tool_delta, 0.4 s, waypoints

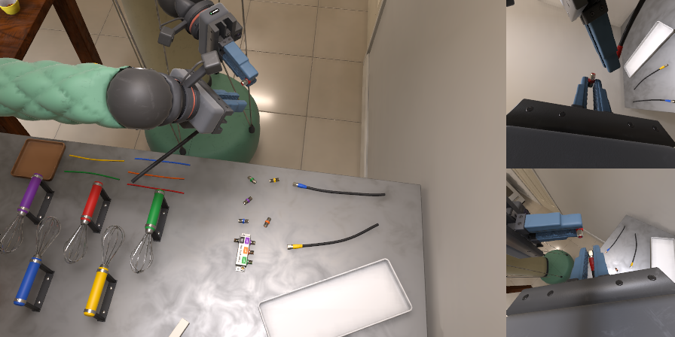R -33 622 485, 60 65 47, 63 -1 -78, 12. L -8 597 523, 61 21 -76, -13 98 16, 11. Camera 1814, 0 87 49, 100 0 0

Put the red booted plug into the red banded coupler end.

R526492482500501500489 L500500500500500500489
